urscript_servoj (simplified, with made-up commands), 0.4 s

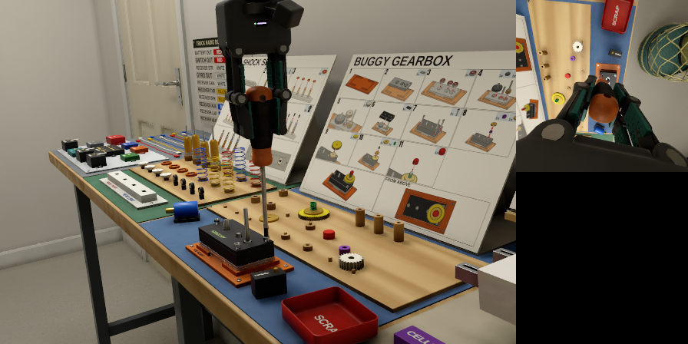R joints 108 40 70 108 -79 -78 5, 712 -124 198, 0 0 -100, -85 52 0, 30. Torso joints 709. Camera 213 -557 291, 73 64 -24, 65 -76 -6
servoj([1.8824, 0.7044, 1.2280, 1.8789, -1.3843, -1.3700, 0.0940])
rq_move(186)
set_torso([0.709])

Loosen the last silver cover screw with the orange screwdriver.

servoj([1.8405, 0.7152, 1.2778, 1.8760, -1.4088, -1.3989, -0.7651])
rq_move(207)
